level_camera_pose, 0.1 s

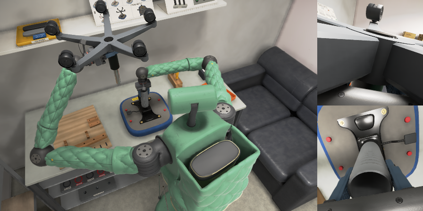R -145 1206 1226, 0 100 0, -93 0 -38, 59. L -236 620 959, 87 -7 49, 49 0 -87, 49. Base. Camera 2251, -2 74 67, 100 3 0
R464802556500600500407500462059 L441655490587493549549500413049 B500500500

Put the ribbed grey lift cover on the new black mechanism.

R464801556500600500407500462055 L441654490587494549549500413040
